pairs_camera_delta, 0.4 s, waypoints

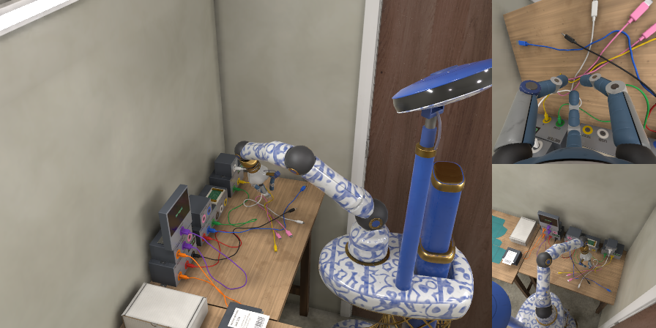R 89 111 2099, 38 65 66, -74 64 -20, 23, tips 0 -19 147, 17 10 146, -17 10 147. Base. Camera 2189, -4 -84 -54

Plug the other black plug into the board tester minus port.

position x=+32 y=+8 z=+20 rotation rx=+5.4 ry=+27.7 rz=+3.2 grip=-1 thumb thumb_x=+0 thumb_y=+0 thumb_z=+0 index index_x=+0 index_y=+0 index_z=+0 middle middle_x=+0 middle_y=+0 middle_z=+0 | base forward=+0 left=+0 turn_left=+0.0
